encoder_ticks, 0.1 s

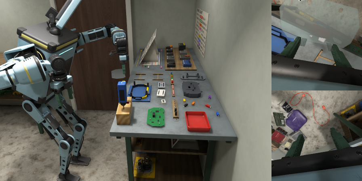R joints 127 84 -91 131 -83 96 -123, 352 -376 144, 1 0 -100, 17 99 0, 70. L joints 128 40 -104 104 -82 82 -96, 497 184 110, 1 1 -100, -36 93 0, 81. Torso joints 418. Base. Camera 955 -1189 650, -23 86 -44, 97 24 -4
3488,3007,1013,3540,1108,3146,649,70,3507,2498,868,3236,1110,2985,958,81,418,0,0,2048

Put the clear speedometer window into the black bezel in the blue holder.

3477,3006,1018,3540,1105,3143,649,70,3518,2467,861,3321,1112,2966,1087,71,419,0,0,2048
